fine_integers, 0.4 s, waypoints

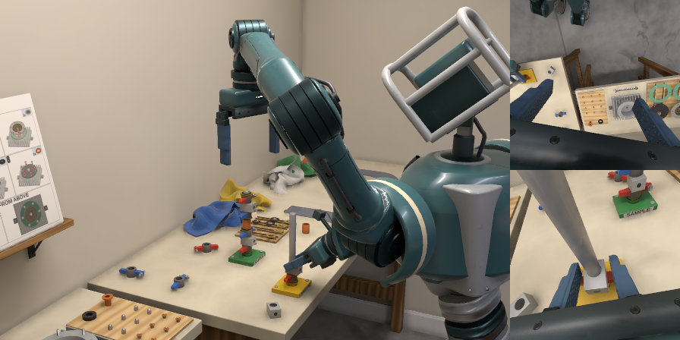R 512 -41 894, 77 31 -56, 37 -93 -1, 39. L 287 303 1308, 0 0 -100, 0 100 0, 110. Base. Camera -547 1033 1605, 72 -64 -29, -67 -75 0
51217,-4086,89437,-25806,-4841,-13600,3941,28671,30258,130764,-34,31409,-16,11000,0,0,0

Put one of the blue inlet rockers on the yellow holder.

47539,-5569,92187,-25810,-4830,-13607,3941,28642,30246,130777,-34,31406,-13,11000,-2,-1,0
